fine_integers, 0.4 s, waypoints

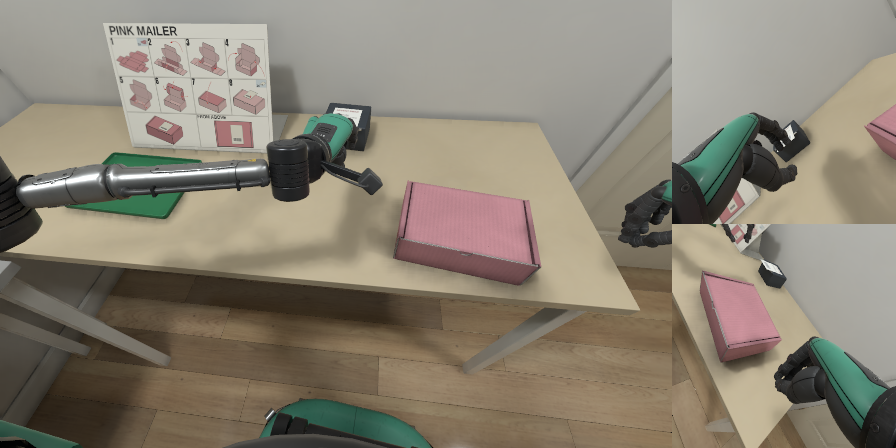R 464 -362 924, 6 5 -100, 80 59 8, 0, tips 15 42 124, 21 51 126, 4 51 125, -13 51 122, -28 53 109. L 575 103 926, 51 -3 -86, -85 14 -50, 29, tips 15 -25 124, 24 -69 125, 6 -69 125, -10 -40 66, -22 -39 60. Base. Head 12 45. Camera 133 17 1286, 59 15 -79, 20 -98 -3
46373,-36203,92425,14062,27695,1219,0,1452,4162,12377,2120,5130,12563,418,5076,12486,-1256,5130,12180,-2762,5285,10902,57541,10262,92643,-17744,20544,-5156,2947,1509,-2478,12407,2368,-6933,12507,615,-6918,12478,-983,-4015,6638,-2157,-3913,5991,0,0,0,2077,7867

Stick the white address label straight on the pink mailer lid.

46381,-36224,92433,14062,27695,1213,0,1548,4438,12331,2155,4849,12443,421,5067,12481,-1257,5124,12181,-2764,5279,10903,63147,13871,91798,-15823,16656,-8839,2950,1511,-2453,12412,2364,-6906,12515,611,-6972,12482,-987,-4021,6673,-2098,-3986,5954,-2,-9,2,2079,7867
